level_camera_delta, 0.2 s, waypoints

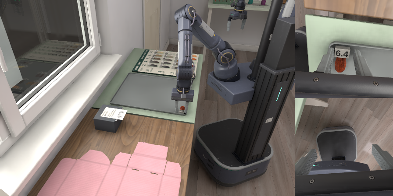R 627 573 1679, 0 100 0, 94 0 35, 110. L 179 787 1012, 0 100 0, -98 0 21, 38. Base. Camera 815, 0 58 82, 100 0 0

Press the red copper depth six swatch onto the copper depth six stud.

R500500500500500500500 L494502501 B500500500
